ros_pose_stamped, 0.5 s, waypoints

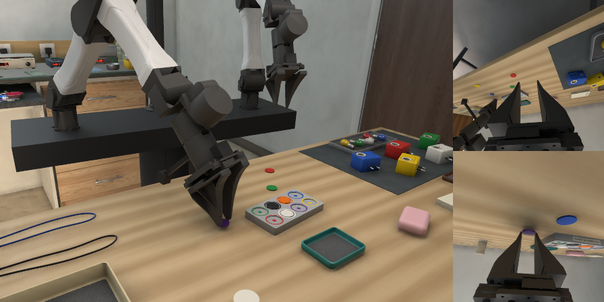R 593 -108 819, 63 23 -74, -35 94 0, 24. L 322 229 938, 43 -14 -89, 29 96 -1, 31. Camera 1075 -390 1168, -80 48 -36, 50 87 4
right_pose: {position: {x: 0.5928, y: -0.1079, z: 0.8195}, orientation: {x: -0.165, y: 0.917, z: 0.064, w: 0.357}}
right_gripper: {position: 0.0239}
left_pose: {position: {x: 0.3221, y: 0.2285, z: 0.9383}, orientation: {x: 0.144, y: 0.962, z: -0.037, w: 0.228}}
left_gripper: {position: 0.0313}

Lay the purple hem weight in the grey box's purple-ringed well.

right_pose: {position: {x: 0.6080, y: -0.0330, z: 0.8502}, orientation: {x: -0.210, y: 0.896, z: 0.087, w: 0.380}}
right_gripper: {position: 0.0226}
left_pose: {position: {x: 0.3219, y: 0.2285, z: 0.9384}, orientation: {x: 0.144, y: 0.962, z: -0.037, w: 0.228}}
